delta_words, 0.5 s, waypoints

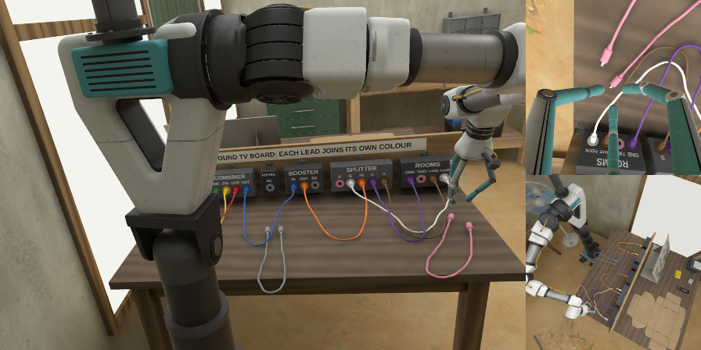R 480 531 943, -3 96 26, -91 -13 39, 32, tips 0 -23 199, 20 11 200, -19 11 200. Base. Camera 616, -5 40 92, 99 11 0

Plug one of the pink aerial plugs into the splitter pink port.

R left 2 down 49 away 5 ccw 1 open 1t500500500i500500500m501500500 B500500500
